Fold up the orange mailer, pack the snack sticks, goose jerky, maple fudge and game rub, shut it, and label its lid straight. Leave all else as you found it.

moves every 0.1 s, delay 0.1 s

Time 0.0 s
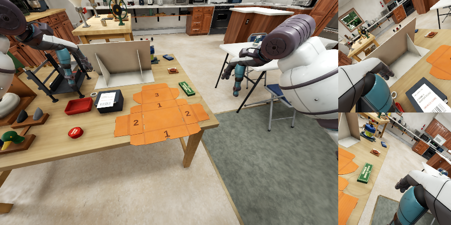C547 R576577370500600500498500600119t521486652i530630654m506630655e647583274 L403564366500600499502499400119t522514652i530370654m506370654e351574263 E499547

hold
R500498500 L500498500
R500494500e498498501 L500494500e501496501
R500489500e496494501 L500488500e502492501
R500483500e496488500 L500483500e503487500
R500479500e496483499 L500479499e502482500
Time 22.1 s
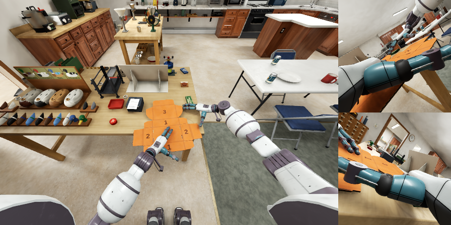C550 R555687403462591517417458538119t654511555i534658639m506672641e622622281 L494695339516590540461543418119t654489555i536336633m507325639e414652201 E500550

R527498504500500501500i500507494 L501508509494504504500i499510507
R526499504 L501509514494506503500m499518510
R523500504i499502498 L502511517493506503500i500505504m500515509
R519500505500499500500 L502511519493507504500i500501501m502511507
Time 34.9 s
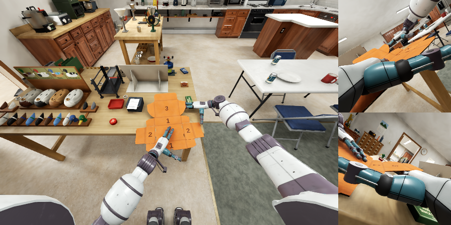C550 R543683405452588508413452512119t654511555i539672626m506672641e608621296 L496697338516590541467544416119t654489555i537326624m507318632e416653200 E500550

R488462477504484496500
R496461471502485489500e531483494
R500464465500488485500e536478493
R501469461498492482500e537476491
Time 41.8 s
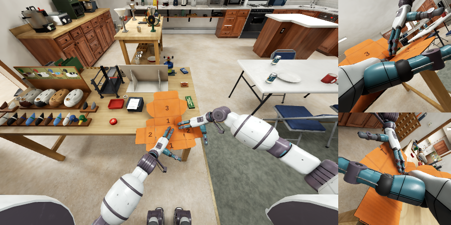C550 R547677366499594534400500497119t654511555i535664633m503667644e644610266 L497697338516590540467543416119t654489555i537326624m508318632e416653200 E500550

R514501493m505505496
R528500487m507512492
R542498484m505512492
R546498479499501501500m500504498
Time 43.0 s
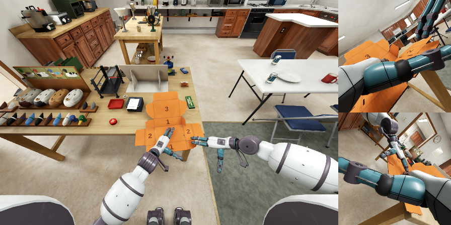C550 R565680322487595529408478531119t654511555i535664633m506672641e668581229 L496689335509593536464537414119t654489555i537326624m509337647e414653202 E500550

R468516462499510511500e493518475 L487491519495523510500m500502501e448486561
R462518467499509511500e484536464 L487493520495524510500e438477571
R458520466500509511500e475550452 L486493519494525510500e441471574
R457520465501510512500e465554440 L485491519494527510500e453470570
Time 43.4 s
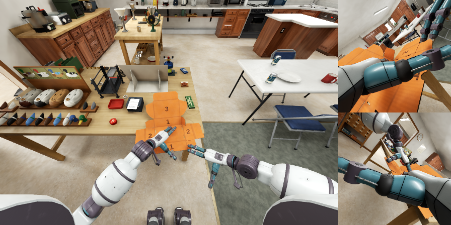C550 R552686308476592530418465544119t654511555i534664633m506672641e663594214 L492686341506596529435526429119t654489555i537326624m510340649e393645227 E500550

R456524466501510511500 L486489521494529510500e461466571
R459531476500508509500 L485489522494530510500e466462572
R465533491500505505500 L484489524494530511500
R475528508 L485491524494529511500
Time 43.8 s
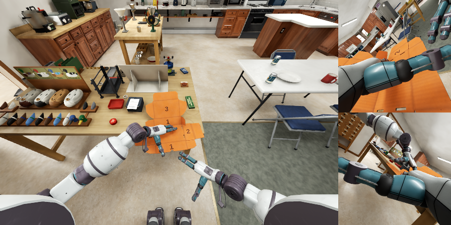C550 R535696298468588534429453553119t654511555i534664633m506672641e647614197 L486681350501598521409510459119t654489555i537326624m510340649e379631256 E500550

R483518518 L487491523494529511500
R491508521 L488493521494528510500
R495502515 L489497517495523509500
R499500508 L493506510497513505500
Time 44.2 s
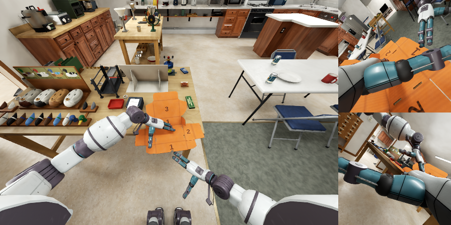C550 R528702303467588535430453554119t654511555i534664633m506672641e641622200 L480678357494599516400494498119t654489555i537326624m510340649e379621275 E500550

R500500502 L497513503
L496519499
Rm500501499 L495522498499500502500
L495523499
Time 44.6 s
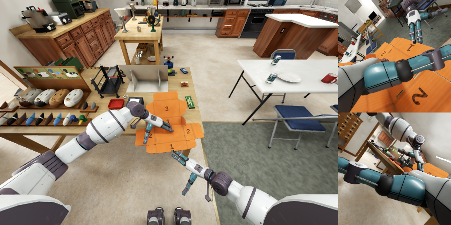C550 R528702305467588534430453554119t654511555i535664633m506672641e642622202 L479680360496599515400496505119t654489555i537326624m508334645e379621276 E500550

L497521499
L500518499
hold
hold
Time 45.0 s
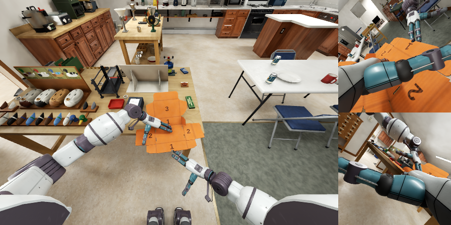C550 R528702305467588534430453554119t654511555i534664633m506673640e642622202 L478682360501599516400500505119t654489555i537326624m508330642e378621274 E500550

Rm500499500
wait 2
R501499503
hold
Rm500501500
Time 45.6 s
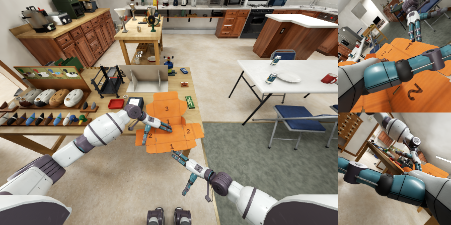C550 R528702305467588534430453554119t654511555i534664633m507671641e642622202 L478682360502599516400501505119t654489555i537326624m508330642e378621274 E500550

Rm499502500
Rm498502501
R500499502m497502500
R499492502 L500513498
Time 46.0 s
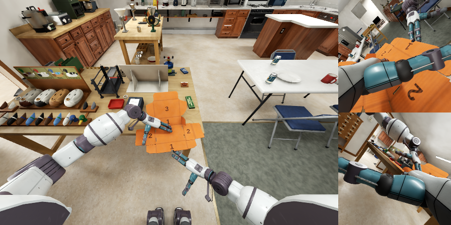C550 R528702305467588534430453554119t654511555i534664633m505673642e642622202 L478682360501599516400501505119t654489555i537326624m508330642e378621274 E500550

R498484503m498501497 L497511498
R497476505m500507493
R497472507m501507493
R497472511m502506492
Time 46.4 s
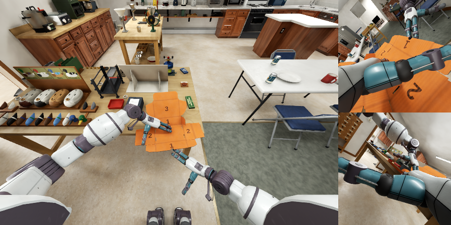C550 R527693306467588534430453554119t654511555i535664633m505673640e641621200 L477682360501599516400500505119t654489555i537326624m507328641e377621274 E500550

R498475516m503505493
R497479522m502504495 L500514498
R497483526500500501500m499504498
R497489529m496498504
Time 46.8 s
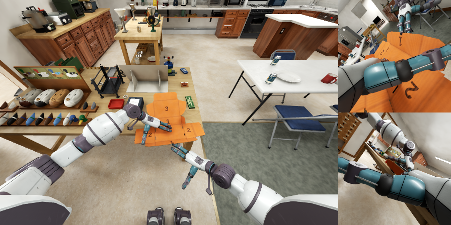C550 R526685313467588534430453554119t654511555i535664633m510673638e641622203 L477682360501599516400500505119t654489555i537326624m506327640e377621273 E500550

R497495531m492493507
R497500529m486493507
R498503524m486498503
R499504518m485508495
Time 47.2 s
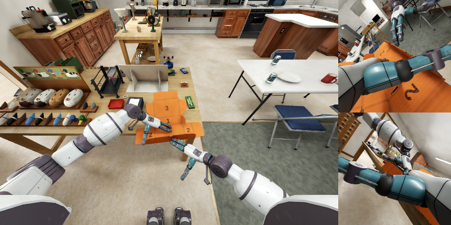C550 R525684322467588534429453553119t654511555i534664633m505662649e641624213 L477682360499599516400498504119t654489555i537326624m503327640e378621273 E500550

R500505513m487515488
R504502498m493512490
R509497482m502508492
R521501467m513507493
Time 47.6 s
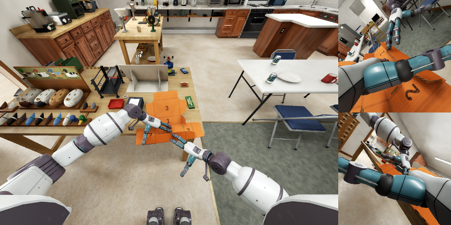C550 R526684321466588535430452553119t654511555i534664633m497677637e642623212 L477682360499599516400498504119t654489555i537326624m503327640e378621273 E500550

R533509462499500499500m515503496
R543508474499495494500m515495503e540450504
R545499492499488489500m504491507e546441534
R546491507500484485500m496493507e546434553
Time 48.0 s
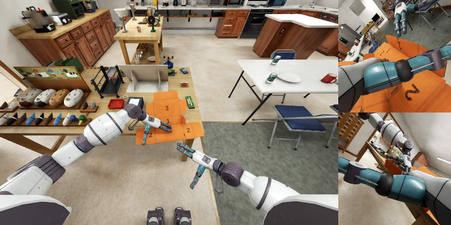C550 R541686312471590533423458548119t654511555i535664633m515675637e656605213 L476682361498599516400497504119t654489555i537326624m503327640e378621274 E500550

R546491510499482483500m492497504e538436553
R546489512499481482500e526447540
R540487517501479481500m497500500e516463529
R534486523505477481500
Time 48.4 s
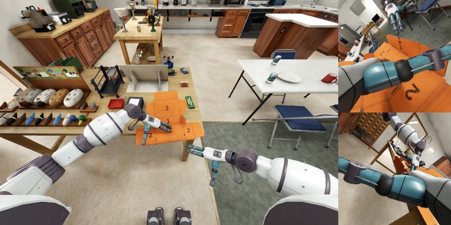C550 R560682315486595528406478525119t654511555i535664633m507672641e668584229 L477682360499599516400498504119t654489555i537326624m503327640e378621274 E500550

R527488530506477482500
R522490535506479483500
R510493542503487489500
R499497547501494495500
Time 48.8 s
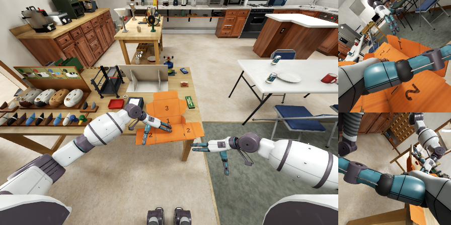C550 R569677329498594534400498497119t654511555i535664633m506672641e667584237 L477682360499599516400498504119t654489555i537326624m503327640e378621274 E500550

R491500549
R488500548
R482500540m498499500
R476500530m494499500
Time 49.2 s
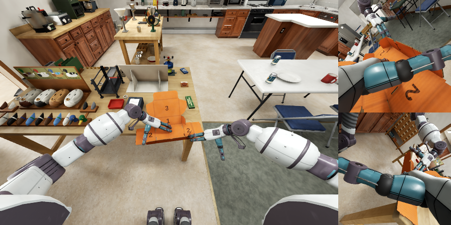C550 R564677346498594534400499495119t654511555i535664633m508671641e659597248 L477682360499599516400498504119t654489555i537326624m503327640e378621274 E500550

R471501515m493501499
R469500503m495503499
R472501494m500503499
R478501490i501501500m504500500
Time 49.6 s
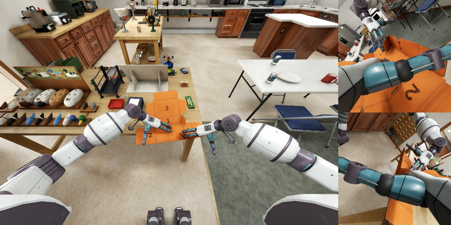C550 R553677349498594534400500496119t654511555i534662635m501673640e653605253 L477682360499599516400498504119t654489555i537326624m503327640e378621274 E500550

R487500492i502499502
Ri503499501m503499500
R500500499500500500500i503501500m501500500
Ri503507494
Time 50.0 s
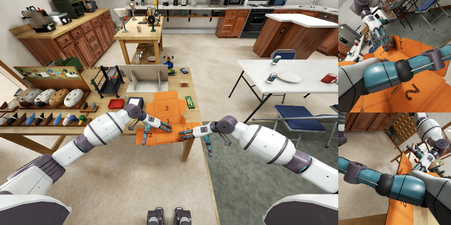C550 R550677347498594534400500496119t654511555i535661636m506672640e653606253 L477682360499599516400498504119t654489555i537326624m503327640e378621274 E500550

R500501500i502507494
Ri500506494
Ri499506493
R503501504i497506493
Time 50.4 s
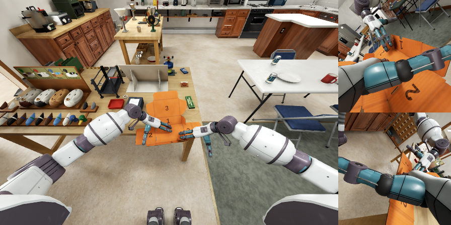C550 R549677347498594534400500496119t654511555i535667631m506672640e653606253 L477682360499599516400498504119t654489555i537326624m503327640e378621274 E500550

R512501514
R522500524500499500500i499506493
R534499530i500506494
R540499524500501500500
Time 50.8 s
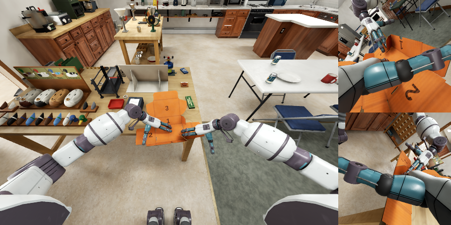C550 R557677355498594534400499495119t654511555i533671627m506672640e653604255 L477682360499599516400498504119t654489555i537326624m503327640e378621274 E500550

R542501504501509503500
R538503481503517506500e527470462
R529506462503522508500e531460454
R520506455504523509500
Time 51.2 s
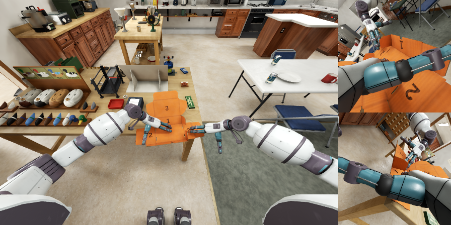C550 R572678351498593536401493515119t654511555i533674623m506672641e662593244 L477683360499599516400498504119t654489555i537326624m503327640e378621274 E500550

R512506460503519508500
R508505470502513506500
R505503479502510504500
R505503481501509503500
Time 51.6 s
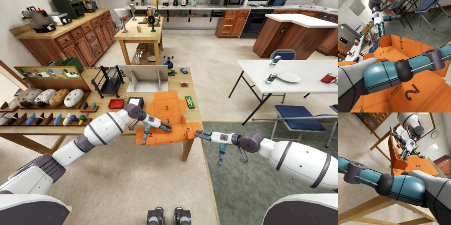C550 R577680338498592540408483536119t654511555i533674623m506672641e668584231 L477683360499599516400498504119t654489555i537326624m503327640e378621274 E500550

R505504480501508503500
R505504481501508504500
R504506481502509504500
R504510480502510504500
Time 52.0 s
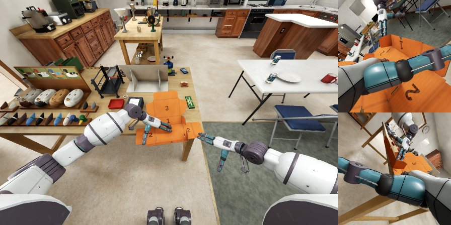C550 R579681330498591541414477546119t654511555i533674623m506672641e667586219 L477683360499599516400498504119t654489555i537326624m503327640e378621274 E500550

R504513479502511504500
R505514479502511504500
R505517480502511504500e473530448
R501532482503511504500e464539451
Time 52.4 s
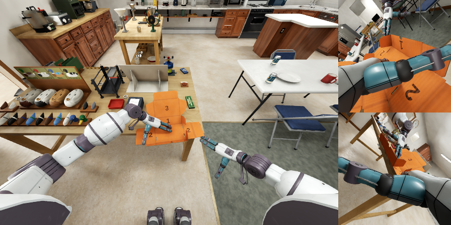C550 R581686322499590544424471558119t654511555i533674623m506672641e659597198 L477683360499599516400498504119t654489555i537326624m503327640e378621274 E500550

R496546487503511503500e456548459
R492538507503508502500
R492516527502504501500
R496489533
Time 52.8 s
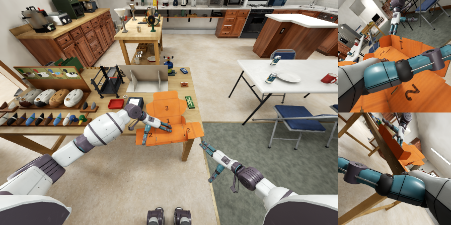C550 R579699324501588547432466565119t654511555i533674623m506672641e646613191 L477682360498599516400498504119t654489555i537326624m503327640e378621274 E500550

R499473524499499500500
R501461518498494498500
R500457518497489496500e542457545
R499462523496486495500e542452558
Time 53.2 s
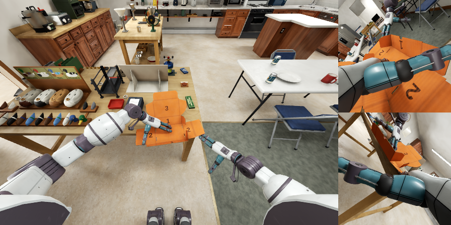C550 R578685332500589546426469560119t654511555i533674623m507671642e655605203 L477682360498599516400498504119t654489555i537326624m503327640e378621274 E500550

R497469528495485496500m498503498e533458561
R494472531495485496500m497505496e522469557
R490472530496484495500m497506495e510485547
R485470531496483494500m498505496e496508537
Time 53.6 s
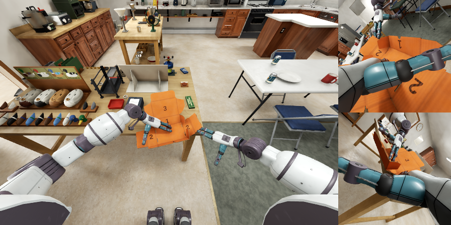C550 R576673341497591541413477544119t654511555i535674624m504674639e664592223 L477682360499599516400498504119t654489555i537326624m502327640e378621273 E500550

R481470532496481493500m500503498e482532532 L499511497
R476473531496480492500m503500500e475541536
R471476528497480491500m505498501e476533545
R471480524497482491500m507498501e480521548
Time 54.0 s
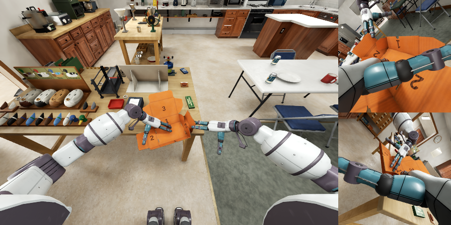C550 R567662353496593537402489518119t654511555i539675622m504671642e657604238 L476682361499599516400498503119t654489555i537326624m501327640e378621274 E500550

R476486519497486493500m509501499
R484492513498491495500m510505497
Rm509510493
R502501504m508513490
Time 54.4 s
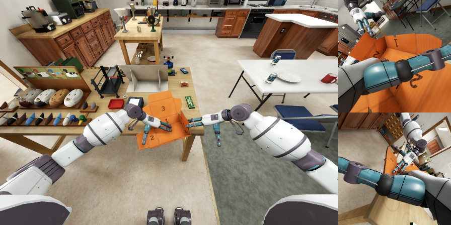C550 R560658357497593536400496502119t654511555i542677621m507667644e653607249 L477682360500599516400499503119t654489555i537326624m501327640e378621273 E500550

R513503504m506516487
R523501505498502500500m505517486
R531498506498501500500m503517486
R531489506497500499500m501515486
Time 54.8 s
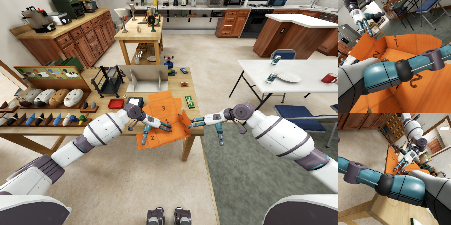C550 R568658358498594534400497502119t654511555i541678619m509674640e655604248 L476682360499599516400499503119t654489555i537326624m501327640e378621273 E500550

R525476506494500499500m498511489
R518468505493499499500m495500498
R513469504493499499500m493490508
R510479502494500499500m497487511
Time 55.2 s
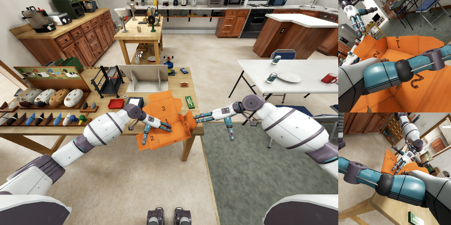C550 R576647359499596527400499500119t654511555i533675623m504680634e658597251 L477682360499599516400498504119t654489555i537326624m502327640e378621274 E500550

R506490502m501492508
R502498501498500500500m503498502
hold
hold
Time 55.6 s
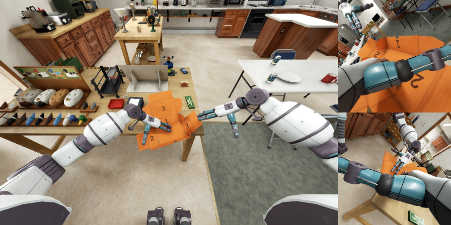C550 R578644359500597524400500500119t654511555i533675623m506672641e658596253 L477682360499599516400498503119t654489555i537326624m502328640e378621274 E500550

hold
hold
R500501500
R500502500
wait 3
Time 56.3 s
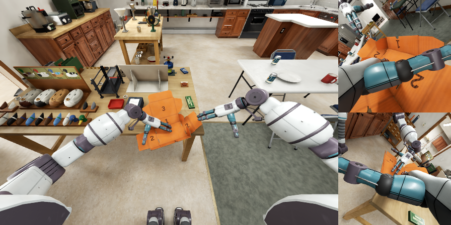C550 R578645359500597524400500500119t654511555i533675623m506672641e658596253 L477682360499599516400498504119t654489555i537326624m502327640e378621274 E500550

L500508499
L501506501
L500505506
L498507511
L497508515
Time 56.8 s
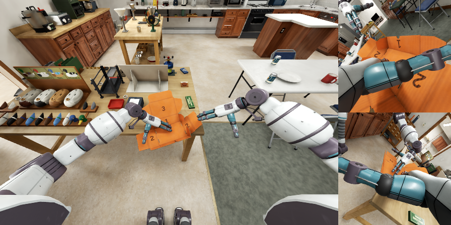C550 R578644359500597524400500500119t654511555i533675623m506672641e658596253 L477682363498599515400497505119t654489555i537326624m509328641e379621276 E500550

R497501500 L496508516
R486503499500501499500 L496508514
R471505498499502498500 L497507511
R455507497498503498500 L499498506m497512508
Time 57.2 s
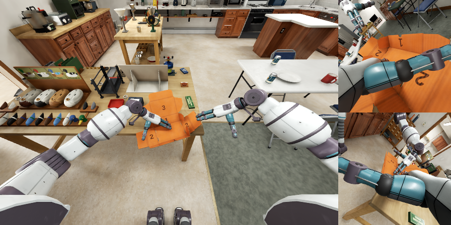C550 R572645358502597524400501501119t654511555i533675623m506672641e656598255 L476681367498599515400497507119t654489555i537326624m513328641e381620280 E500550

R445508496498503498500 L499487501m497513508
R440513496498503497500 L492474493502496506500m499512507
R440519497499503497500 L484465483504494506500
R444528498499502499500 L475466467509490507500
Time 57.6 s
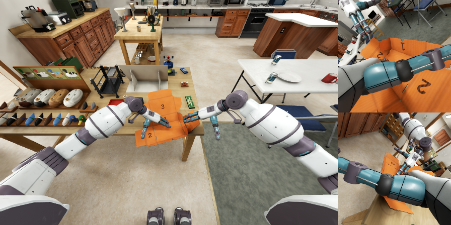C550 R550650356507598521400506506119t654511555i533675623m506672641e646609263 L473672364491598517400491503119t654489555i537326624m511341649e376616278 E500550

R450537500 L470473454512487508500
R455543502 L468479446515485509500
R457543503 L468478447515485509500
R465541503 L468478448515485509500
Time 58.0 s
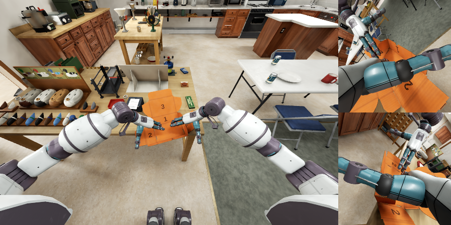C550 R531665357507598520400505507119t654511555i533675623m506672641e632621269 L460661346475591532404480480119t654489555i537326624m511342649e359609259 E500550

R475538502 L468481449514486509500e469481448
R488533501 L469489447512488507500e473479447
R497527499 L470500445509491506500
R503519499 L471513444505495504500
